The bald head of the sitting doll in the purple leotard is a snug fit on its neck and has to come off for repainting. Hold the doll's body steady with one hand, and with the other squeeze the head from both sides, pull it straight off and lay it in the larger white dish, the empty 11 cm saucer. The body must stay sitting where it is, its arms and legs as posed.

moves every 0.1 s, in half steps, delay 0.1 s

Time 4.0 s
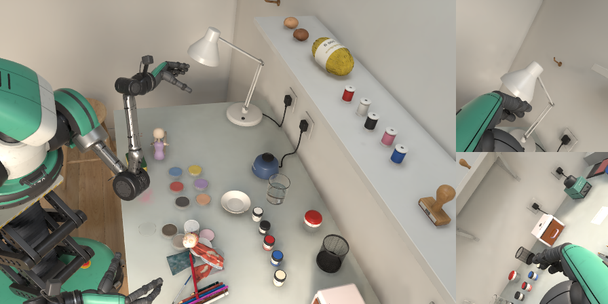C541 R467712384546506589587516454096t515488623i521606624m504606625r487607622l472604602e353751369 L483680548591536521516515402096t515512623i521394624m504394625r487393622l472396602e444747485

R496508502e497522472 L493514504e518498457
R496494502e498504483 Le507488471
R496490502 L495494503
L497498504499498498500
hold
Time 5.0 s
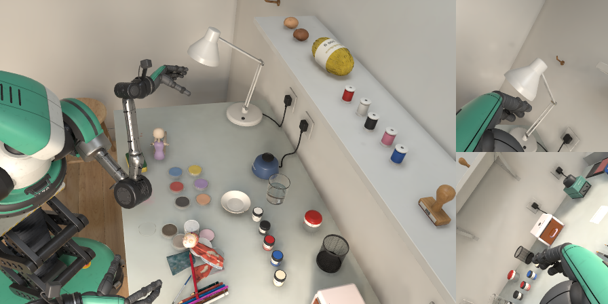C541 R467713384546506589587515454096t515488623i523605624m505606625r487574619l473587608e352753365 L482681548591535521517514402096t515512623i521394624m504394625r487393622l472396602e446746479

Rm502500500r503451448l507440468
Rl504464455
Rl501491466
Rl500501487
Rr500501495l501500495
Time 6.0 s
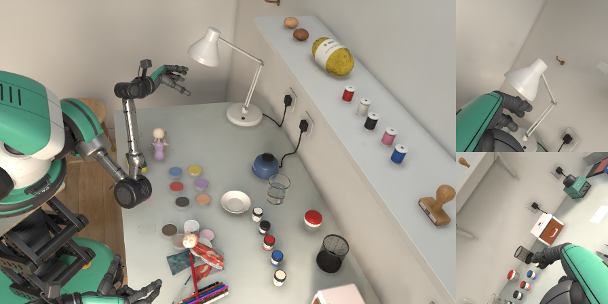C541 R467713384546506589587515454096t515488623i523606624m506606625r490540566l479539560e352753365 L482681548591535521517514402096t515512623i523395624m505394625r488440612l475426609e446746479

Ll504536455
Ll501509466
Ll500499487
Ri500498501 Li500502501r500499495l501499494
R499502519496502502500t500506501i500492501m500494500 L503496505501506502500t500494501i500508501m500506500e512492510
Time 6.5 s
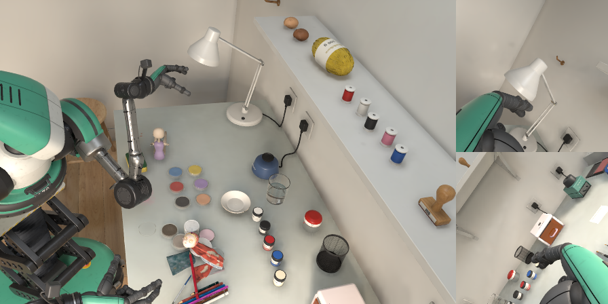C541 R467713384546506589587515454096t515488623i523605624m506606625r490540566l479539560e352753365 L482682548591535521517514402096t515512623i523395624m506394625r490461569l479461562e446746479

R497508545491508505500t500511501m500488500 L508490516502514504500t500489501m500512500e529480525
R495514575482512509500t500508501 L516482530503520505500t500492501i501505500e546464539
R493518597477514512500t500505500i501496500m500495500 L521478539504526507500t500495500i501504500e554450546
R492520608475516513500t500505501i500497500 L523476542505530509500t500495501i500503500e552436543
R492522613475518513500t500512501i500494501m500496500r500500498l500500498 L523478542503532510500t500489501i499505501m500504500r500500498l500500498e543426534
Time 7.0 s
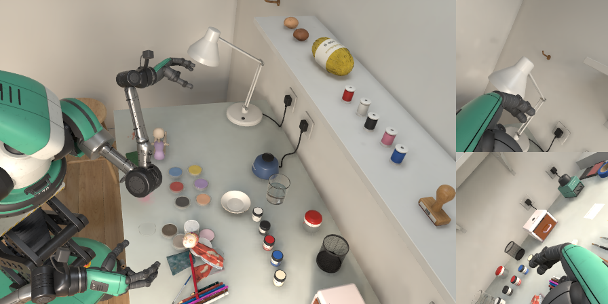C541 R466718403553523581581514443081t515499625i524595625m506595625r490540566l479539560e350751363 L487678555592540505498517401080t515501625i524405626m506406625r490460566l479461560e457736488

R492520613474518514500t499500500i500499500m500499500r500501500l500501500 L513488545503532510500t499500500i500501500m501500500r499500500l499500500
R492520613474518514500t500496499e576506523 L497506549505532509500t500503499i500499500r500500501l500500501
R493522615474518514500r500500501l500500501 L482524551504532507500t500505499m500498500r500500501
R495522614474520514500 L473534551504532507500e520430537
R495520614474520514500 L467540549505532509500e517430545
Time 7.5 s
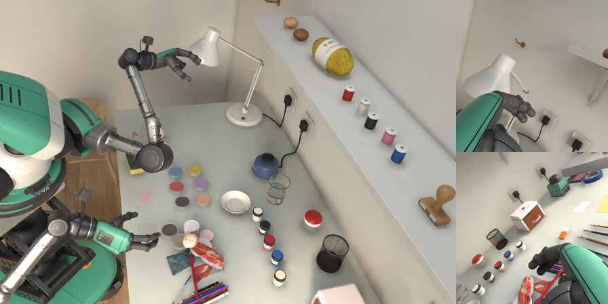C541 R464725432561546564569509428079t515499624i524594626m506594625r490540566l479539560e369750369 L485681566586547480468518407079t515500624i524406626m506406625r490460566l479461560e464718497

R493520615474518514500e616458556 L464544544505532509500e513428545
R493524615477512512500e605430548 L464548535503532510500e497404524
R494526612481506510500e591412542 L463552520503532510500e478374501
R493532601491492505500e560422527 L461558507506532511500e464366496
R494534591502476499500e527458513 L459560504506532511500e459378513
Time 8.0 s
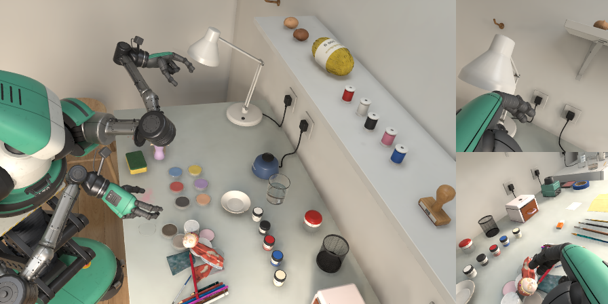C541 R463731460562561550562501422080t515499624i524594625m506594625r490540566l479539560e394734381 L476694572573554458441517421080t515501624i524406626m506406625r490460566l479461560e462691502

R498536585509464495500e506500506 L463558504506532511500e459396533
R498536585512460493500 L466552504506532511500e463412545
R498536585513460495500 L472546508506532511500e466430552
R499534582515462494500 L476540510506532511500e469444557
R499536582514462492500 L479538511504532512500e475460559
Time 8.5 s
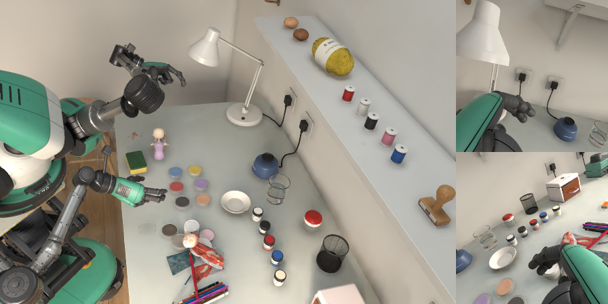C541 R462740483545553572584503445080t515499624i524594625m506594625r490540566l479539560e395738384 L467708572553561441420515442080t515501624i524406626m506406625r490460566l479461560e452670514

R499536582514460492500 L480536513504532512500e479470559
R499534584514460492500 L481534515505532509500e481478558
R499534584514460492500 L483532518505532509500e484486559
R499534584514462492500e504538537 L484530522505532509500e487492557
R499532584514462492500 L487528523504532512500e488496554
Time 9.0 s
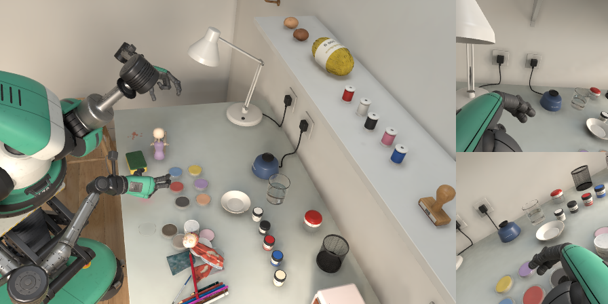C541 R461749505520542588597502477080t515499624i524594625m506594625r490540566l479539560e396746391 L462717576529567431406509468080t515501624i524406626m506406625r490460566l479461560e447664529

R500532581514462492500 L488526520503530510500e491500548
R503530578514464492500 L490526515504528507500e496504539
R501530574512470493500e511518551 L493526504504524507500e500506525
R498530569511476494500e509524554 L497528495504522507500
R499526562509482495500e504528554 L500526487503518505500
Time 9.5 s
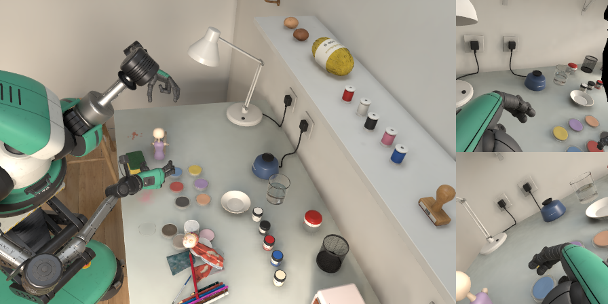C541 R460758526496533594600497505080t515499624i524594625m506594625r490540566l479539560e400749404 L459724578507570429400502492080t515501624i524406626m506406625r490460566l479461560e447665538

R499522553505490497500e499530550 L500524484503516505500
R498516535502496499500e495526537 L500516487502512504500
R499506514e496516518 L501506493
L499500498
hold
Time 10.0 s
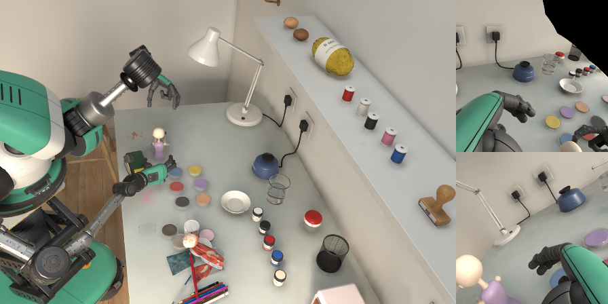C541 R459761534491531595599496510080t515499624i524594625m506594625r490540566l479539560e400754411 L458728576500571430400500501080t515501624i524406626m506406625r490460566l479461560e448667537

R500498500
hold
R500500504t500505500i500497500m500497500 L500500500
R498504517498502501500t500506500i500496500m500495500 L499506494
R497506533t500506500i500495500m500495500 L501510488
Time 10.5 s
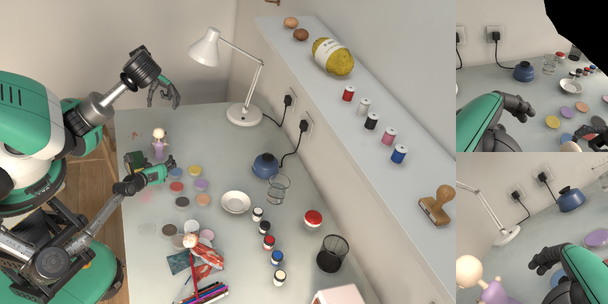C541 R460762535492531595599496510073t515503624i524591625m506591625r490540566l479539560e400754413 L458728575500571430400500501080t515501624i524406626m506406625r490460566l479461560e448667537

R496508543496504502500t500506500i500495500m500495500 L501512486
R498510544t500506500i500495500m500495500 L501512486
R497512545496504502500t500505500i500495500m500495500 L499514485
R496512543t500505500i500495500m500495500 L499514485
R495512541t500505500i500495500m500495500 L499514485
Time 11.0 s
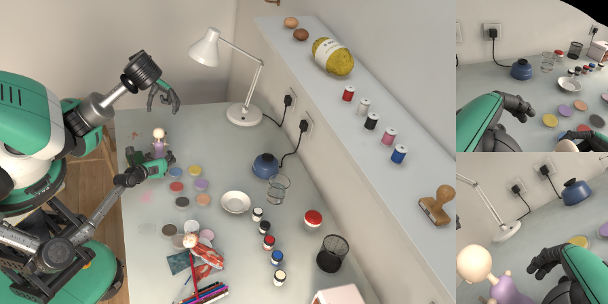C541 R459764547494534594600498508057t515511624i524583625m506583625r490540566l479539560e399758424 L459732571500571430400500501080t515501624i524406626m506406625r490460566l479461560e449667535

R497512538t500504500i500495500m500495500 L500514487
R499510532t500504500i500495500m500495500 L500514487
R497508524t500504500i500495500m500495500 L500512487
R498504513499500498500t500504500i500495500m500495500 L499512485
Rt500504500i500495500m500495500 L499512485
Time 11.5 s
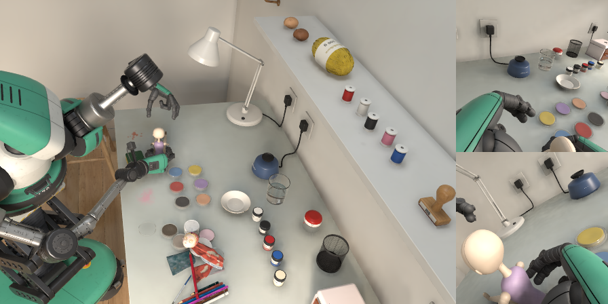C541 R458767554494534594600497507043t515517624i524575626m506575625r490540566l479539560e398759432 L459735568500571429400500501080t515501624i524406626m506406625r490460566l479461560e450668533

Rt500504500i500495500m500495500 L500512487
Rt500504500i500495500m500495500 L499510489
R500500500t500499500i500495500m501500500 L500508491
Ri500495500 L501506493
Rt500508499i500497499m500495499l500500499
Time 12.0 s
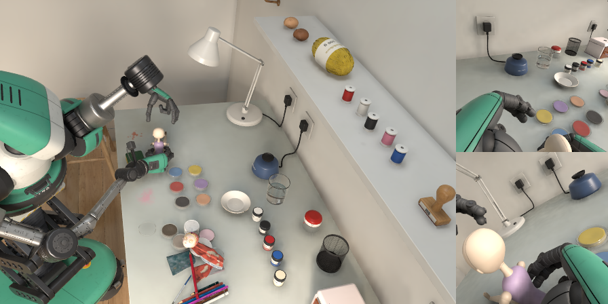C541 R458767554494534594600497507037t515518624i524568626m507572626r490540566l479539560e398759432 L459738565500571429400500501080t515501624i524406626m506406625r490460566l479461560e450668531

Rt501524494i499491497m499488496r500500497l500500498
Rt503536488i498485495m499483493l501500497
Rt504538486i498482494m499482492r500500497
Ri498482494m499481493r500500497l501501497 L499502498t500496500i500502500m500503500
Rr500500497 L499508489t500494500i500503500m500505500
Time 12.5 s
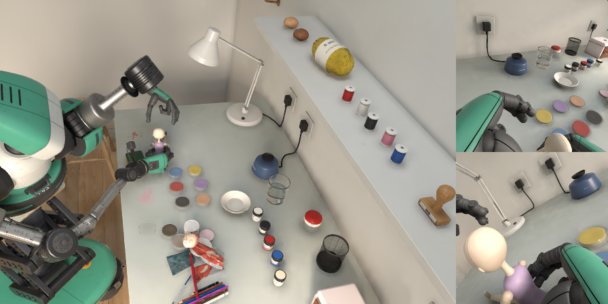C541 R458767554494534594600497507031t515523624i524567625m506569625r490540562l479539556e398759432 L459738565500571430400500501078t515500624i523406626m506406625r490460566l479461560e451668531

Rr500500497l500500498 L498516479t500494500i500503500m500505500
Rt503536487r500500497l500500498 L499522473t500494500i500503500m500505500
L499524473t500495500i500503500m500505500
Rr500501498l500501498 L499524473t500495500i500503500m500505500
L498522476t500495500i500503500m500505500
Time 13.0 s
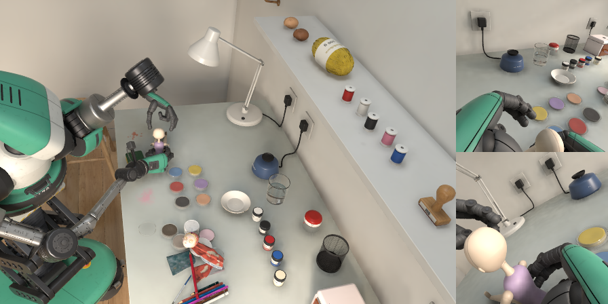C541 R458767554494534594600497507030t515523624i524567625m506570625r491540558l479540553e398759432 L458744558500571429400500501061t515490624i523412626m506416625r490460566l479461560e451669528

L499518480t500495500i500503500m500505500
Rr499501499l500501499 L499514485t500496500i500504500m500505500
L500508491t500496500m500505500
Lt500496500i500504500m500505500
Rr500501499 Li500504500m500505500
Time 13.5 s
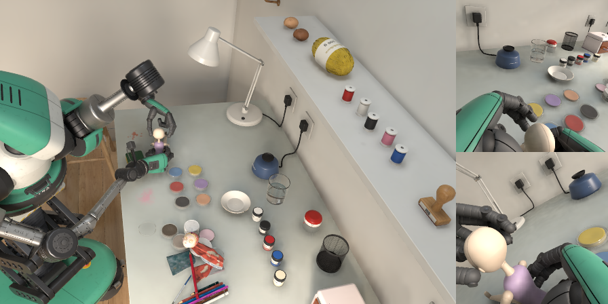C541 R458767554494534594600497507030t515523624i524567625m506570625r490541557l478541552e398759432 L458747555500571430400500501049t515484624i523416626m506423625r490460566l479461560e452669527

Lt500497500i500504500m500505500
Lt500496500i500504500m500505500
Lt500501500i500505500m500505500
Lt500502500i500505500m500505500
Li500506500m500505500
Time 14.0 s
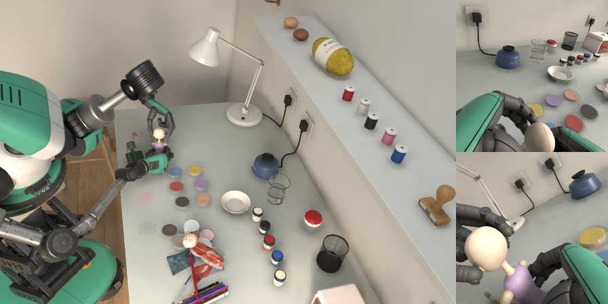C541 R458767554494534594600497507030t515523624i524567625m506569625r490542556l478542551e398759432 L458747555500571430400500501041t515484624i523424626m506431626r490460566l479461560e452669527

Li500506500m500501500
Li500506500
Li500506500
Lt500497500i500502499m500502499
Lt501482497i499508498m500509497r500499498l500500498
Lt503468492i498515495m500515494r500500497
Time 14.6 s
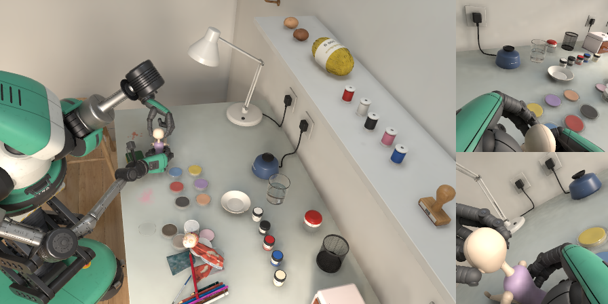C541 R458767554494534594600497507030t515523624i524567625m506570625r490542556l478542551e398759432 L458747555500571430400500501038t515484624i524430626m506432625r490460566l479461560e452669527

Lt503467491i498517495m500515494r500500497l501500497
Lt503474493i499514496m500512495r500500497
Lr500500497l501499497
Lr500500497
Lr500500497l500500498
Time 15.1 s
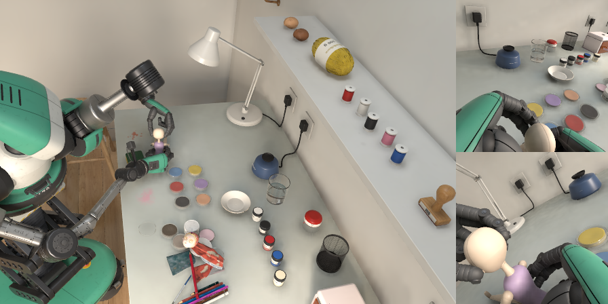C541 R458767554494534594600497507030t515523624i524567625m506570625r490542556l478542551e398759432 L458747555500571430400500501035t515482624i524431625m507433625r490460560l479460555e452669527

L498496501r500500497l500500498
hold
Lt503474494r500499498l500499498
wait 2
R500502500 L500496500r499499499l500499499
R500504500 L500492500
R500506500 L500486500
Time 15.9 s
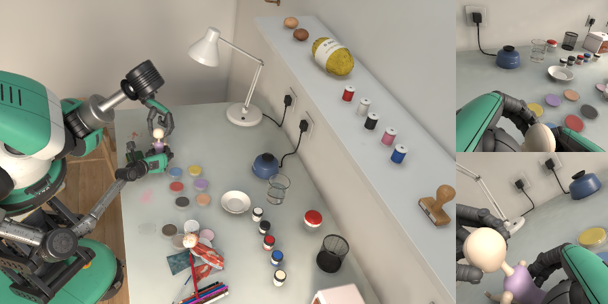C541 R458767554494534594600497507030t515523624i524567625m506570625r490542556l478542551e398759432 L458747555500571430400500501035t515482624i524431625m507433625r490459557l478459551e452669527

R500508500 L499482498t504472493i498515496m499513495r500498499
R499512498e489512506 L498480501t505468490i497516495m499514494
Re488516507 L498484501t503474493i498514496m499511496
R500510500 L501482502
L502480499
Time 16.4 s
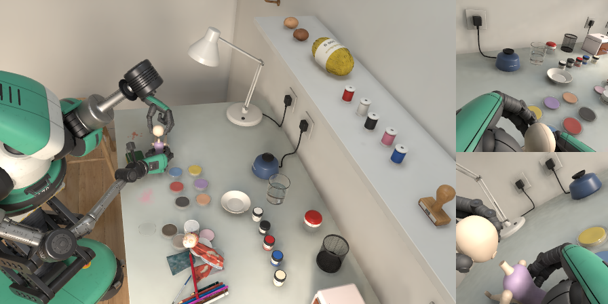C541 R458767554494534594600497508030t516523624i524567625m506570625r490542556l478542551e397760433 L458743555500571430400500501034t516482624i524431625m506434625r490457556l478458551e451668524

R500506500 L500478500
R500504500 L500476500e489488492
R500502500 L500476500
R500500500 L500476500
L500484500
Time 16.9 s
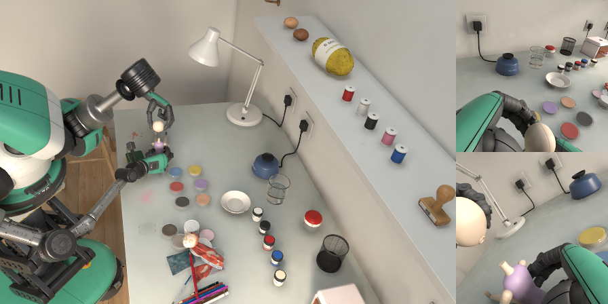C541 R458767554494534594600497508030t516523624i524567625m506570625r490542556l478542551e397760433 L458737555500571430400500501034t516482624i524431625m506434625r490457556l478458551e449665522

L500492500
R500500500 Lt501474493
hold
hold
hold
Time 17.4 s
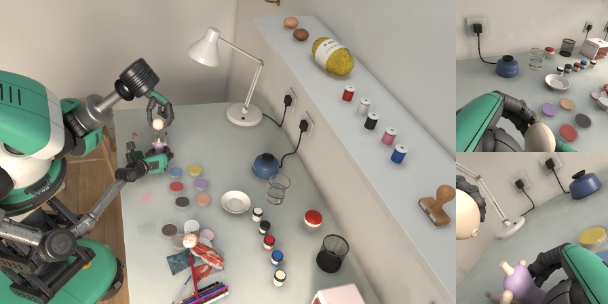C541 R458767554494534594600497508030t516523624i524567625m506570625r490542556l478542551e397760433 L458735555500571430400500501034t516482624i524431625m506434625r490457556l478458551e449665521

Rt502536487i497481494m500481493r500501499l500500499
L501500502
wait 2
Rt501534488i497482494m499483493 L503500496
Rt500517496i498491498m499491498 L521500484
Rt500499500i501500500m499500500 L544500468501498497500
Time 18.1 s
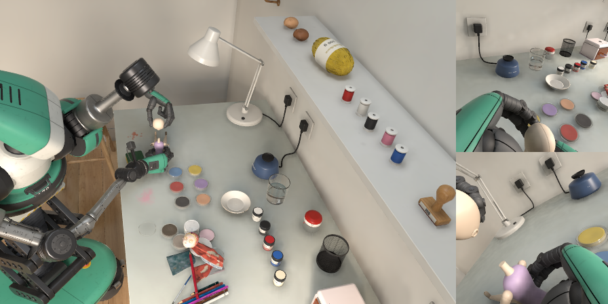C541 R458767554494534594600497507031t516523624i524567625m508570625r490543556l478542551e397760433 L459735555500571430400500501034t516482624i524431625m506434625r490457556l478458551e449665520

Ri500501500m500501500 L565500452
Rt500499500i500501500m500501500 L578500443503496496500
Rt500499500i500502500m500502500 L584504437503496496500t502470492i497516495m500513495
R501498497t500498500i500503500m500503500 L586510436503496496500t502467490i497518495m500515494e486506435
R500494484t500493500i500510500m500509500r500499502l500500503 L586518436503496496500t502463488i497520494m500516493e488510443
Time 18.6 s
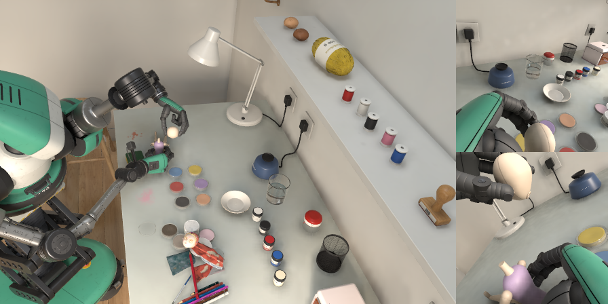C541 R458767554494534594600497507037t516519624i524570625m507572625r490543556l478542551e397760433 L477736541503572431400502499034t516481624i524431625m506434625r490457556l478458551e447666503

R501488468t499489500i500514500m500513500r500498506l500499503 L585524439502496495500e485500458
R499480446t499490500i500512500m499510500r500499504l501498506 L585528439503494494500e474480485
R495474430r500499507l501499503 L585526439t504463488e466464509
R479472418t500498500 L584524437504494495500e475472513
R465474412r500499504l500500502 L587526438504494495500e493492504
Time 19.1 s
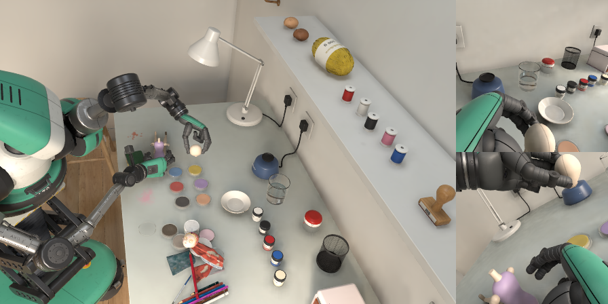C541 R458763542494534594600497507062t515508624i524585626m506585625r490541563l479540556e397760418 L499743525507573432400506496034t514481624i524431625m507434625r490457556l478458551e441662500

R457474414 L587526438503494494500e505508493
R458476421 L585528439503496494500e513518491
R463478431l500500502 L585528439504496495500e518524486
R467480438 L583526440504496495500e522530482
R472484447 L574532447502494495500e525534482
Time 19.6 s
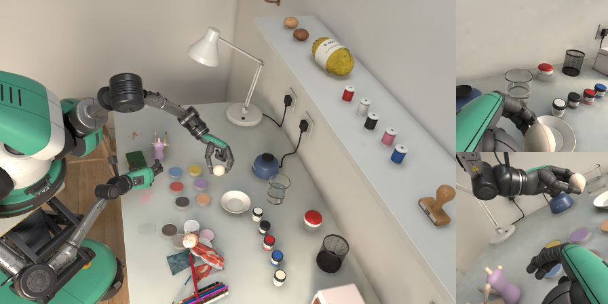C541 R448757521495534594600497507063t515508624i524585626m506585625r490540566l478540559e390760398 L521750509512575435401509493034t515481624i524431625m507434625r490457556l478458551e445667497

R477486456l501499501 L561540456502494495500
R487492475 L545548469503496496500
L532552479503498496500
L519550490503498496500
L512542493t504466489i498517494m499514494
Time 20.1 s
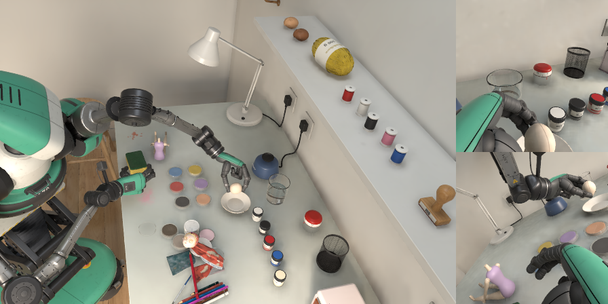C541 R444755514494534594600497507063t515508624i524585626m506585625r490540566l479539560e387759392 L534762500516575436401512491034t515481624i524431625m507434625r490457556l478458551e452677495

L505522497501498497500t504474493i498514496m499511496
L502508499
L498500501
Lt502474493
hold
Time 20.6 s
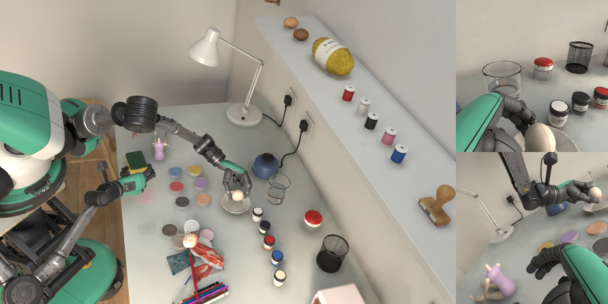C541 R444755514494534594600497507063t515508624i524585626m506585625r490540566l479539560e387758392 L535766500517575437401514490034t516482624i524430625m506434625r490457556l478458551e453680494

hold
L499500498
L498504496
L500510496
L499510494e501500502
L499510494
L497508495
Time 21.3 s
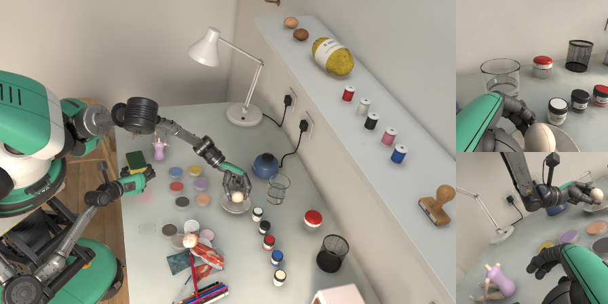C541 R444755514494534594600497507063t515508624i524585626m506585625r490540566l479539560e387759392 L535768498517576437402514490034t516482624i524430625m506434625r490457556l478458551e453680494

L497510495t501474493
L500510496
L501510497
L500510500
L498498501t501472493i498515496
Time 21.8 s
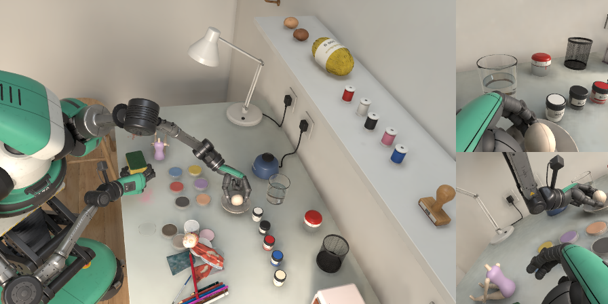C541 R444755514494534594600497507063t515508624i524585626m506585625r490540566l479539560e387758392 L535770497517575437402514490034t516481624i524430625m506434625r490457556l478458551e454682494

Lt501470492i498516496m500512496
hold
L500500500
hold
hold
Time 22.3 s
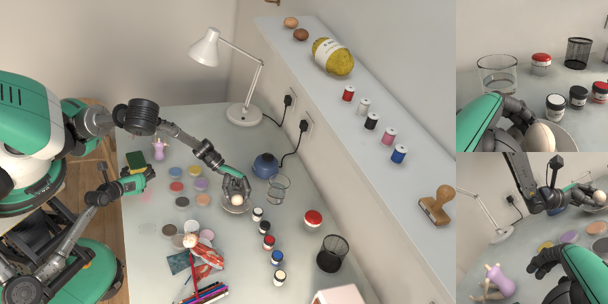C541 R444755514494534594600497507063t515508624i524585626m506585625r490540566l479539560e387759392 L535770497517575437401514490034t515481624i524430626m506433625r490457556l478458551e454682494

Lt501479495i498512497m499509497
Lt500494499i500503499m500503499
Lt500501500i500499500m500499500
Lt500501500i500499500
Lt500501500i500498500m500498500
Lt500502500i500498500m500498500
Lt500505500i500494500m500491500r500501502l500501501
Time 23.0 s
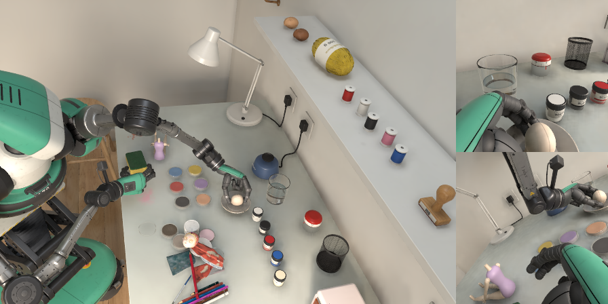C541 R444755514494534594600497507063t515508624i524585626m506585625r490540566l479539560e387759392 L535770498517576437401514490040t515484624i524427626m506431625r490457556l478458551e454682494

Lt500509500i500489500m500486500r500502504l500502504
Lt500506500m500488500r500503505l500501503
Lt500502500r500501506l501501505
Lm500496500
Lr500499503l501501504
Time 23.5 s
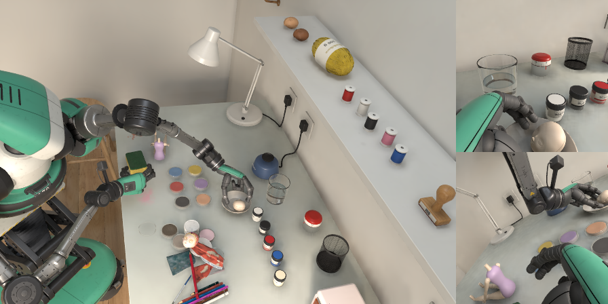C541 R444755514494534594600497507063t515508624i524585626m506585625r490540566l479539560e387759392 L535770498517575437402514490059t515491624i524416626m507417625r490459563l479461557e454682494

L498496501r500500502l500500502
L498484505m500498500l500500502
L498466508m500499500r500501501
L495446516m500501500
L493432522e476458510
